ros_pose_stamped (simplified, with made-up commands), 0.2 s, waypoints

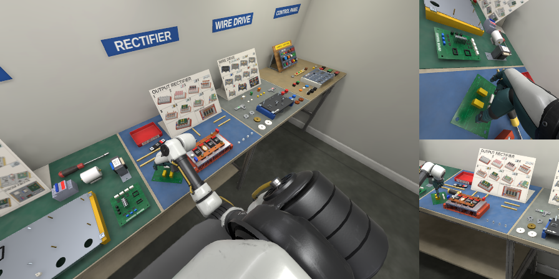R 481 -131 52, 2 2 -100, 70 71 3, 63, tips 15 -7 124, 15 99 125, 6 44 74, -10 41 66, -21 39 60. Base. Head -39 48. Camera 53 -53 698, 52 -42 -75, -63 -77 0
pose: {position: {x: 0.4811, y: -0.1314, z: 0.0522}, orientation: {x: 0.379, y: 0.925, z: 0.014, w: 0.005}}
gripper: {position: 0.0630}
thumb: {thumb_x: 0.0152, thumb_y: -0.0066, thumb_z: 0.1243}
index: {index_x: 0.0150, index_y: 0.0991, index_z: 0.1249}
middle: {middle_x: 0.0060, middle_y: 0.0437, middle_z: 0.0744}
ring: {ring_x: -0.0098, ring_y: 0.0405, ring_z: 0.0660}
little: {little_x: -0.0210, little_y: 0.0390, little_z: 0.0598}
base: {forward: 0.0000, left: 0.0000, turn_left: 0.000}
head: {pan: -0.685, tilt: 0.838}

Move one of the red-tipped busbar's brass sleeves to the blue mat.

pose: {position: {x: 0.4814, y: -0.1339, z: 0.0756}, orientation: {x: 0.383, y: 0.924, z: 0.015, w: 0.005}}
gripper: {position: 0.0440}
thumb: {thumb_x: 0.0152, thumb_y: 0.0061, thumb_z: 0.1206}
index: {index_x: 0.0156, index_y: 0.0836, index_z: 0.1155}
middle: {middle_x: 0.0059, middle_y: 0.0436, middle_z: 0.0745}
little: {little_x: -0.0207, little_y: 0.0390, little_z: 0.0599}
base: {forward: -0.0001, left: 0.0000, turn_left: 0.000}
